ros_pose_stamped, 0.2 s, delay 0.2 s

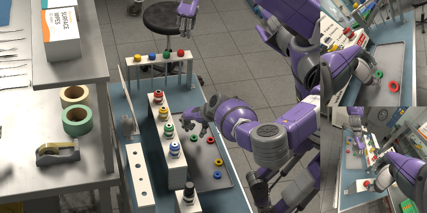R 375 -288 274, 0 -1 -100, 56 83 0, 40, tips 15 19 124, 24 74 125, 6 74 126, -9 41 66. L 412 0 47, 0 0 -100, -65 76 0, 39, tips 15 -19 125, 24 -74 125, 6 -74 125, -10 -40 66. Base. Camera 773 1155 1268, -15 -72 -68, -98 19 1
right_pose: {position: {x: 0.3750, y: -0.2882, z: 0.2737}, orientation: {x: 0.293, y: 0.956, z: -0.003, w: 0.003}}
right_gripper: {position: 0.0403}
right_thumb: {thumb_x: 0.0151, thumb_y: 0.0187, thumb_z: 0.1242}
right_index: {index_x: 0.0240, index_y: 0.0740, index_z: 0.1251}
right_middle: {middle_x: 0.0062, middle_y: 0.0742, middle_z: 0.1257}
right_ring: {ring_x: -0.0095, ring_y: 0.0406, ring_z: 0.0662}
left_pose: {position: {x: 0.4123, y: 0.0004, z: 0.0474}, orientation: {x: 0.344, y: -0.939, z: 0.001, w: 0.001}}
left_gripper: {position: 0.0393}
left_thumb: {thumb_x: 0.0152, thumb_y: -0.0193, thumb_z: 0.1246}
left_index: {index_x: 0.0237, index_y: -0.0735, index_z: 0.1255}
left_middle: {middle_x: 0.0062, middle_y: -0.0737, middle_z: 0.1250}
left_ring: {ring_x: -0.0098, ring_y: -0.0401, ring_z: 0.0659}
base: {forward: 0.0000, left: 0.0000, turn_left: 0.000}

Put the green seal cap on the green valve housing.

right_pose: {position: {x: 0.3749, y: -0.2883, z: 0.2735}, orientation: {x: 0.293, y: 0.956, z: -0.003, w: 0.003}}
right_gripper: {position: 0.0401}
right_thumb: {thumb_x: 0.0152, thumb_y: 0.0188, thumb_z: 0.1242}
right_ring: {ring_x: -0.0095, ring_y: 0.0406, ring_z: 0.0663}
left_pose: {position: {x: 0.4132, y: 0.0010, z: 0.0219}, orientation: {x: 0.344, y: -0.939, z: 0.001, w: 0.002}}
left_gripper: {position: 0.0357}
left_thumb: {thumb_x: 0.0152, thumb_y: -0.0218, thumb_z: 0.1245}
left_index: {index_x: 0.0237, index_y: -0.0711, index_z: 0.1255}
left_middle: {middle_x: 0.0062, middle_y: -0.0722, middle_z: 0.1250}
left_ring: {ring_x: -0.0103, ring_y: -0.0401, ring_z: 0.0663}
